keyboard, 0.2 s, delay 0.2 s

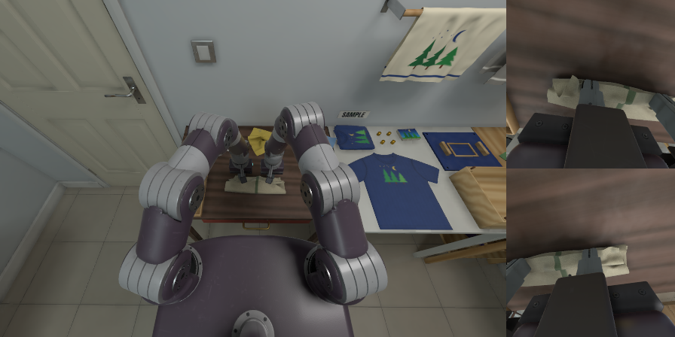R 79 804 459, 0 100 0, 100 0 -2, 2. L -51 805 465, 0 100 1, 100 0 -2, 2. Base. Head 0 57. Camera 1616, 0 84 54, 100 0 0

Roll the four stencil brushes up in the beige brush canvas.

L> x2
